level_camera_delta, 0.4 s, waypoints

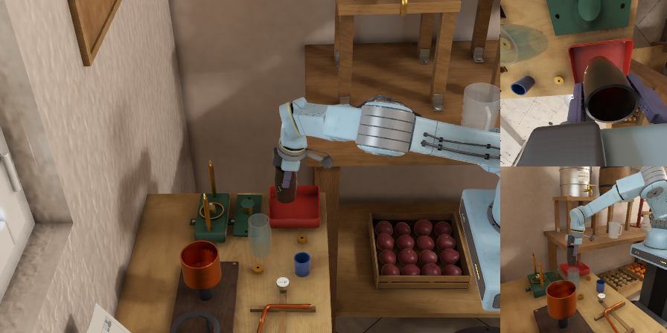R 25 1090 1297, -17 99 -1, -5 1 100, 57. Camera 1224, -4 62 78, 100 6 0

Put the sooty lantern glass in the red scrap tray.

R522506506501500500491
